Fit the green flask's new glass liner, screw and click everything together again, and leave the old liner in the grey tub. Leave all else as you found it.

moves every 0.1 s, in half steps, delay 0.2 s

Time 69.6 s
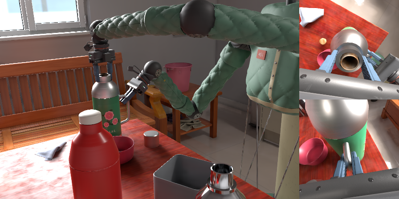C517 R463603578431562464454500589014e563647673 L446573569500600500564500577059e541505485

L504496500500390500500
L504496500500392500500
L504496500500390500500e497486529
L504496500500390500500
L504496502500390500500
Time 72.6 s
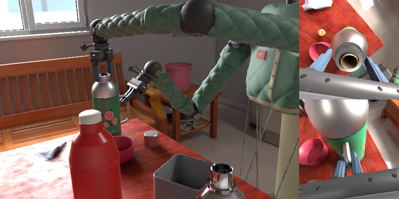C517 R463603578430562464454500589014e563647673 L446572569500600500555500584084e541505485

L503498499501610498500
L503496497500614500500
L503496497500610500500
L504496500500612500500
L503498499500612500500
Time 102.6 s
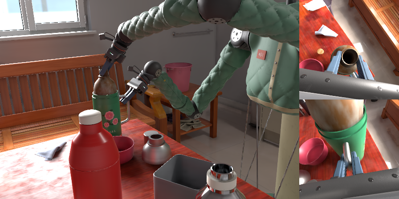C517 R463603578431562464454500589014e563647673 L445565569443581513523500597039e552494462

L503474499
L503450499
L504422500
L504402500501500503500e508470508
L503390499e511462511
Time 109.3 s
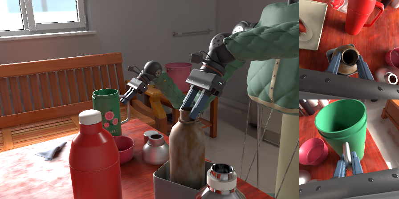C517 R463603577431562464454500589014e564647673 L524572442447581474455500589049e653507383

L501492503
L505476504
L508460501
L511452485500498500500
L512454462500494500500e524494499
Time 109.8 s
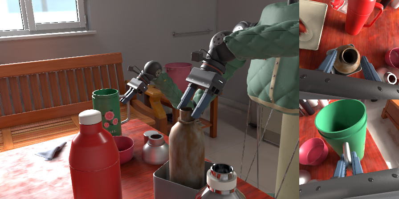C517 R463603577431562464454500589014e564647673 L524569442447581474455500589062e653507383

L509466430500490500500e534502497
L509476404500486500500e541512495
L510484392498486499500e542520493
L510486394497486501500e536516496
L510484394499486502500
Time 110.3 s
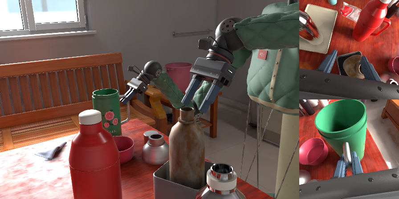C517 R463603577431562464454500589014e564647673 L526561425450581470448500585062e664507382

L509484395499486502500
L510484392498484499500
L510484392498484499500e511506500
L508484391497484501500e511502500
L509484395497486501500e509504499
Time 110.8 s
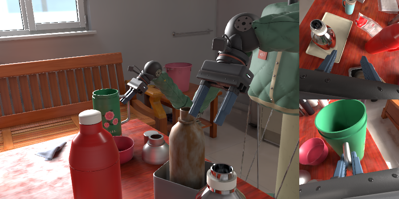C517 R463603577431563464454500589014e564647673 L529558395454581463437500578062e675513381

L510488398499486502500e504504500
L509494406499486502500
L507498425497490501500
L505500452498494499500
L504498480
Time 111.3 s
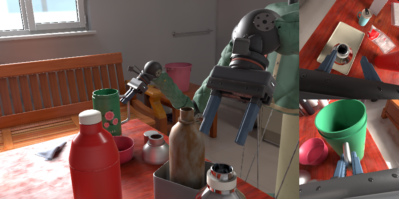C517 R463603577431563464454500589014e564647673 L530556367458580457427500569062e679514381

hold
hold
L500494504499498502500
hold
L501496503
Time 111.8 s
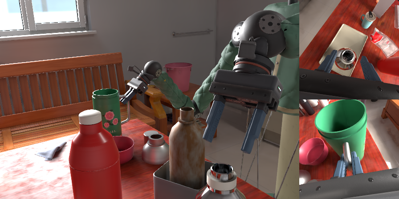C517 R463603577431562464454500589014e564647673 L531557363459580456426500567062e680515381

L501498503
L498510499
L493524495
L492536492
L494540493
L497532497
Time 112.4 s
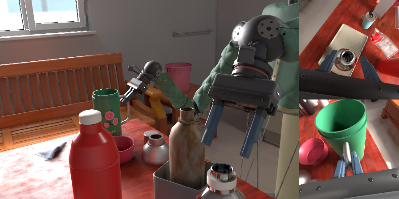C517 R463603577431562464454500589014e564647673 L530559362459580455426500567062e679516381

L499522502
L501508503
hold
L501496503
L500496504500500500472
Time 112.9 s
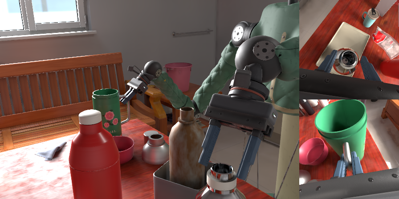C517 R463603577431563464454500589014e564647673 L529568361459580455426500567062e678518380

Le485492500
hold
hold
hold
hold
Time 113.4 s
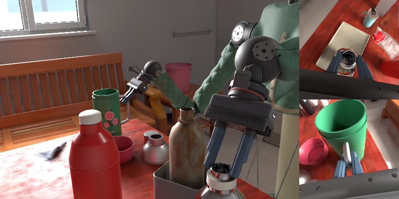C517 R463603577431562464454500589014e564647673 L529568361459580455426500567038e678517380

L501494503498500499494
L501484503
L501472503
L501466503
L503466503
hold
L503488503
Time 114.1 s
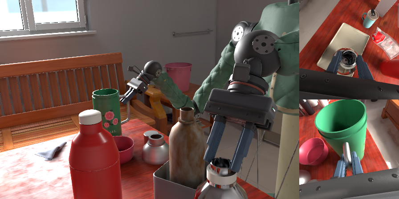C517 R463603577431563464454500589014e564647673 L529564361460580455426500567038e677516380

hold
hold
L499476508500504500500
L496452516500506500500
L493424523499508502500e488472504
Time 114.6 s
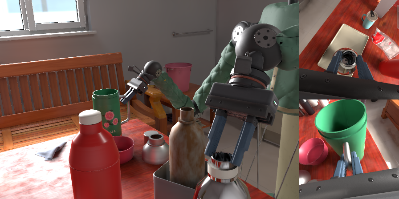C517 R463603577431563464454500589014e564647673 L529562361460580455426500567038e678516381

L490404530499510502500
L487392536499512502500
L485392541499514502500
L482398549499514502500e469462507
L477404560499514502500e464456509
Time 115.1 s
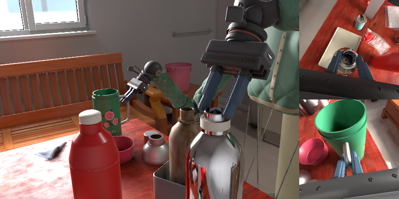C517 R463603577431562464454500589014e564647673 L526540368456580459433500574038e677511381

L473410571497514501500e457456510
L470418578498514499500e452456511
L467426584500512500500e450458512
L467432586499512502500e449458513
L465438594499514502500e446456516
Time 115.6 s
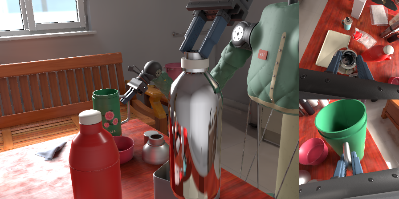C517 R463603577431563464454500589014e564647673 L519518385451580465443500582038e669500384

L465444596499514502500
L464452598499514502500
L461456599498512499500
L460460601498512499500e435456525
L461462605499514502500e437456528
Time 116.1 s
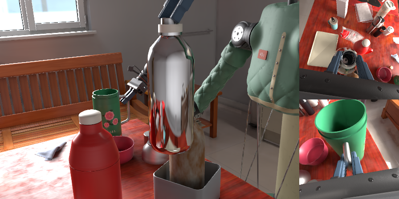C517 R463603577431562464454500589014e564647673 L509504409446580472453499588038e658489388

L463468604499514502500e437464528
L461470605500514500500e429466529
L458474606500514500500e426468532
L461476605499512502500e429468535
L461480605497512501500e428470537
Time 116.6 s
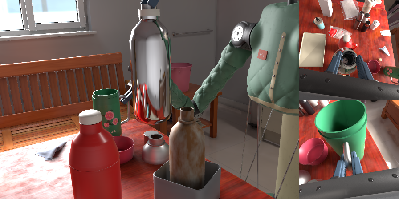C517 R463603577431562464454500589014e564647673 L498496436444580479464499593038e642479394

L461482605497514501500e425472540
L460484607500514500500e424476542
L462486608500514500500e423478544
L461488605499514502500e424480547
L462490603499512502500e425482549
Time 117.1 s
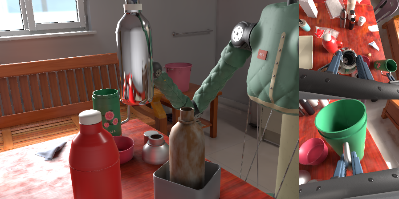C517 R463603577431562464454500589014e564647673 L486493464442580486476499597038e626470404

L463490606500512500500e422486552
L463490604500514500500e424488553
L461494605499514502500e422490557
L462498601499512502500e424494557
L464498602500512500500e425496560
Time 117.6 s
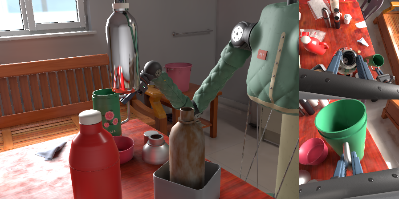C517 R463603578431562464454500589014e564647673 L475492493440580493488499599038e608464417

L463498604500514500500e424498564
L462500603500514500500e426502564
L463504599499514502500e427506565
L465506600499514502500e429510568
L464508602500514500500e430512570
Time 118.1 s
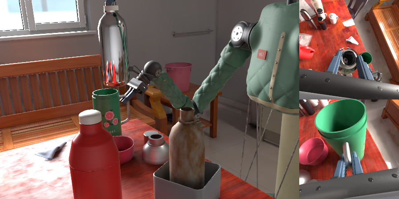C517 R463603578431562464454500589014e564647673 L464493521440580500500499600038e591461433

L465514600500512500500e429516572
L464520598499512502500e431522571
L464528598499514502500e434528570
L468532593500514500500e437532569
L469536589500514500500e437536567
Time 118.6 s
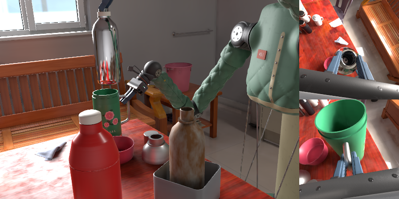C517 R463603578431562464454500589014e564647673 L453498548440580507512500599038e575463451

L471540585500512500500e441540564
L481542561500508500500e455536546
L491546533502506501500e468534526
L499548508
L504556500
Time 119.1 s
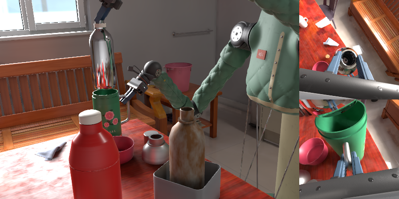C517 R463603578431562464454500589014e563647673 L445510570441580514522500597038e562469466

L505570498
L504586500
L504596500
L505604498e474552500
L505606498e474550505
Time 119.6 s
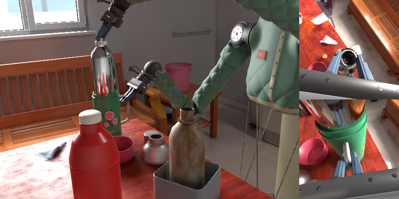C517 R463603578431562464454500589014e563647673 L444530570441579514523500597038e558476465

L503600499
L504592500
L504576500
L505558498
L505536498
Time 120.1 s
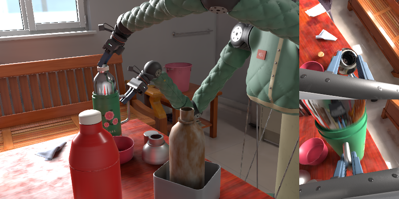C517 R463603578431562464454500589014e563647673 L444558570441579514523500597038e553488464

L504516500
L504502500
hold
hold
hold
hold
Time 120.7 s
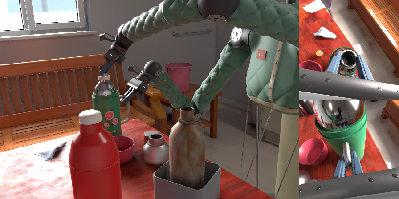C517 R463603578431562464454500589014e563647673 L444566570441580514523500597038e552493464

L506494496
hold
L505494498501500498500
hold
hold
L503498497502500501500
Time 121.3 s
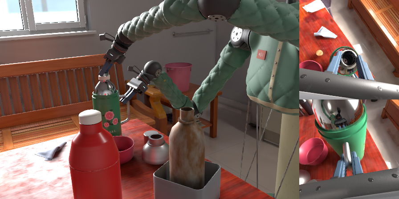C517 R463603578431563464454500589014e563647673 L445566570442580514523500597038e552493463

L504502495
L504502495502500501500
L503500497
Le494506508
L503498499499500502524
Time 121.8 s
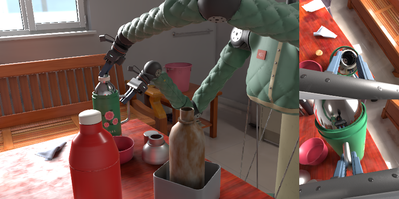C517 R463603578431563464454500589014e563647673 L445567569441580515523499597038e552494462

hold
hold
L503498499
hold
hold
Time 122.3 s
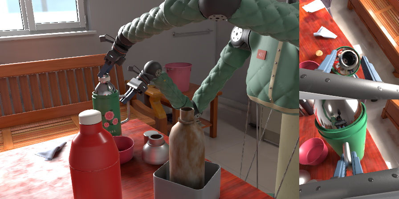C517 R463603578431562464454500589014e563647673 L445567569441579515523499597062e552493463

L510482496
L520468489499496497500
L537474468499488491500
L555492447499482487522
L571508428499476482500e524486462
L581520421498472480500
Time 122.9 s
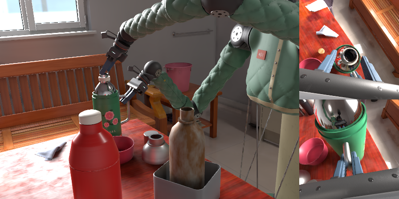C517 R463603578431562464454500589014e563647673 L448563566442581512520499598062e554490461

L584530418498470478500
L584538418498468478500
L582540422501470477500e525508456
L582544423503470477500
L581548425503468477500
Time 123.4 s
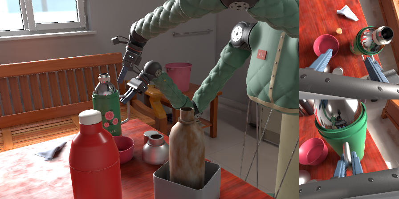C517 R463603578431562464454500589014e563647673 L468570546456590499494499600084e563486447

L578556426503468477500
L573564433505470478500e519536454
L568572440507470477500e516542457
L562580445509470478500e511554459
L552588452510470480500e506564464
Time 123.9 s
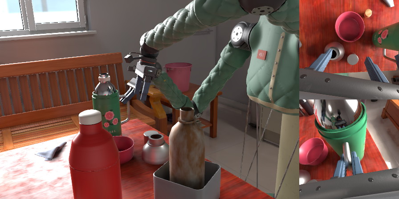C517 R463603578431562464454500589014e563647673 L489584527476597492466499594084e571490433

L542594467510470482500e497568475
L530590480510474482500e488570486
L520570489508480486500
L512548492506486492500
L506524496503492497500
